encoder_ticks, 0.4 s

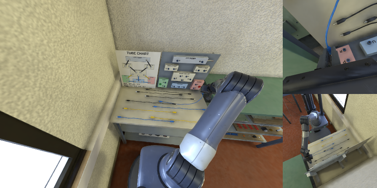R joints 33 56 63 23 35 -42, 644 -324 863, 50 -6 -86, 12 99 0, 11. Torso joints 463. Camera 19 161 1486, 66 7 -75, 11 -99 0
2429,2686,2766,2312,2451,1567,11,463

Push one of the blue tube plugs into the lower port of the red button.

2447,2707,2721,2358,2505,1452,0,463
